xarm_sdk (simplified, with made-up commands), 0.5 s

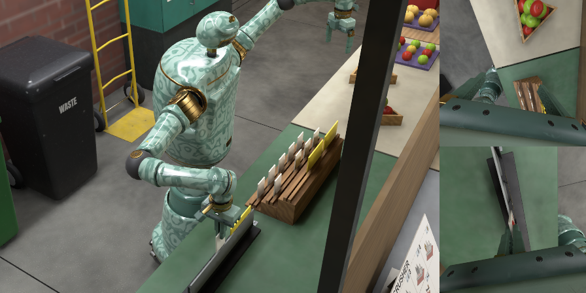R 349 -591 151, 0 0 -100, -98 18 0, 3. L 493 339 398, 0 0 -100, 78 -62 0, 110. Base. Camera 750 -1607 1297, -30 75 -60, 93 37 0
right.set_servo_cartesian([349.5, -590.5, 150.7, 179.9, -0.1, -100.1])
right.set_gripper_position(26)
left.set_servo_cartesian([493.1, 339.2, 397.7, 179.8, -0.1, 51.4])
left.set_gripper_position(850)
base.move(0.0, 0.0, 0.0)

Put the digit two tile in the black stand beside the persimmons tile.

right.set_servo_cartesian([348.4, -590.0, 109.8, 180.1, 0.0, -100.1])
right.set_gripper_position(4)
left.set_servo_cartesian([493.7, 339.1, 397.4, 179.8, -0.1, 51.4])
